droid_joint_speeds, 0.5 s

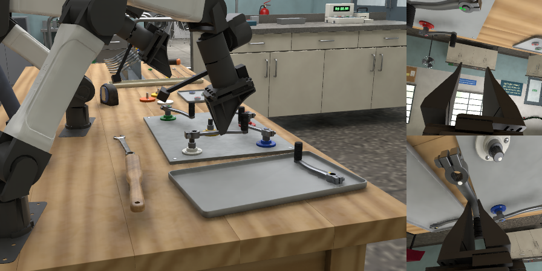R joints 40 36 68 59 100 30, 422 -12 70, 34 5 -94, -14 99 0, 13. L joints -13 -47 145 27 89 -1, 307 353 135, 81 17 -57, -20 98 0, 40. Camera 313 -986 349, 7 96 -29, 100 -8 -1

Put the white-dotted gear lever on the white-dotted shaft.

[0.12, 0.19, -0.36, 0.09, -0.19, -0.57, 0.96, 0.00, 0.00, 0.00, 0.00, 0.00, 0.00, 0.47]
